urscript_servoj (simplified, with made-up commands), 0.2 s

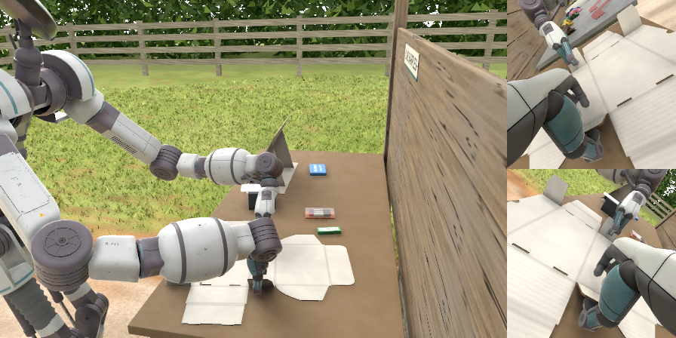R joints 69 34 -61 71 97 -68 -72, 741 -128 26, -1 6 -100, -5 100 6, 28, tips 24 24 134, 24 92 135, 9 54 93. L joints 53 25 -29 76 74 -82 -68, 733 139 27, 0 -7 -100, -5 100 -7, 29, tips 24 -24 133, 25 -92 135, 9 -55 93. Torso joints 517. Base. Camera 864 -1166 758, -11 93 -34, 99 11 -3
right: servoj([1.1973, 0.5926, -1.0573, 1.2444, 1.6949, -1.1879, -1.2495])
right: rq_move(194)
right: set_thumb([0.024, 0.024, 0.134])
right: set_index([0.024, 0.092, 0.135])
right: set_middle([0.009, 0.054, 0.093])
left: servoj([0.9216, 0.4307, -0.5060, 1.3197, 1.2873, -1.4361, -1.1857])
left: rq_move(194)
left: set_thumb([0.024, -0.024, 0.133])
left: set_index([0.025, -0.092, 0.135])
left: set_middle([0.009, -0.055, 0.093])
set_torso([0.517])
set_base([0.000, 0.000, 0.0000])

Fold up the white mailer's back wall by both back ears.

right: servoj([1.2058, 0.5840, -1.0549, 1.2682, 1.7028, -1.1984, -1.2369])
right: rq_move(195)
left: servoj([0.9294, 0.4048, -0.5094, 1.3440, 1.2742, -1.4257, -1.1264])
left: set_thumb([0.024, -0.025, 0.133])
left: set_index([0.024, -0.092, 0.135])
left: set_middle([0.008, -0.055, 0.093])
set_base([0.000, 0.000, -0.0001])
